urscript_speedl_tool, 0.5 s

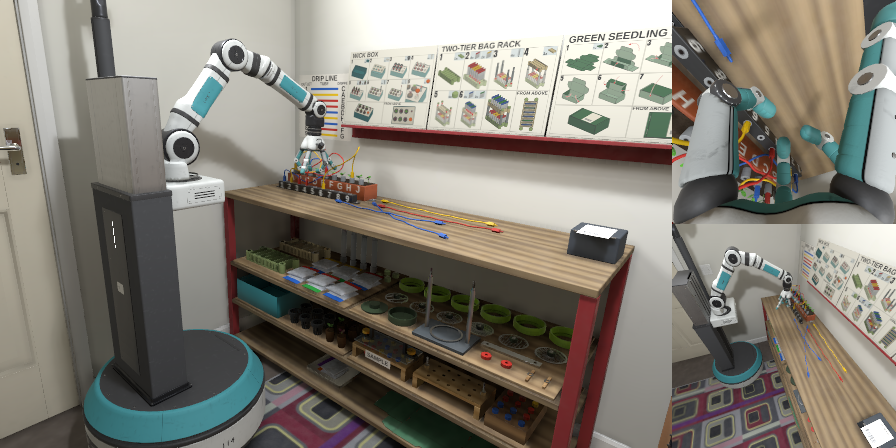R -94 271 1773, -5 100 -1, -83 -4 56, 40, tips 0 -28 133, 112 -36 130, 17 23 133, -17 22 133, -113 -37 129. Base. Camera 1173, 1 27 96, 100 -2 0

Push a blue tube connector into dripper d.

speedl(in_tool([-0.003, -0.010, 0.008, -0.39, 0.07, 0.10]), a=5)
rq_move(191)
set_thumb([0.000, 0.000, 0.000])
set_index([0.000, 0.000, 0.000])
set_middle([0.000, 0.000, 0.000])
set_ring([0.000, 0.000, 0.000])
set_little([0.000, 0.000, 0.000])
set_base([0.000, 0.000, 0.000])
